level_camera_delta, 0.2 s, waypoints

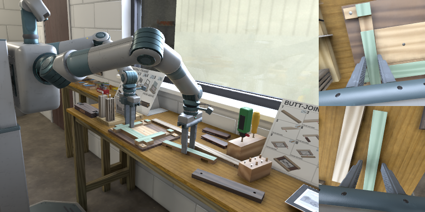R 148 503 1048, 0 100 0, -63 0 -78, 54. L -144 493 1297, 0 100 0, 66 0 -75, 32. Base. Camera 529, 1 28 96, 100 -4 0

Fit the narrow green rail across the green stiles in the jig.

R500502500500500500460 L500515500500500500468 B500500500
